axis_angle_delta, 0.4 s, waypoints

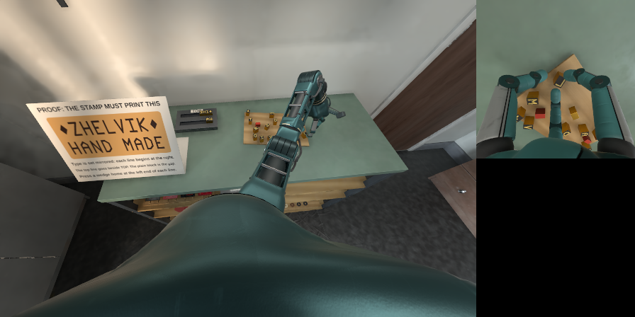R 530 -371 46, -17 -4 -98, -24 97 0, 32, tips 0 -25 153, 21 12 153, -21 12 152. Base. Camera 97 -7 599, 50 -5 -86, -11 -99 0

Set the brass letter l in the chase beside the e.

position: -0.1 0.1 -1.2; gripper: 2.1; thumb: 0.0 0.6 0.0; index: -0.5 -0.3 0.0; middle: 0.4 -0.2 0.1
base: 0.0 0.0 0.0
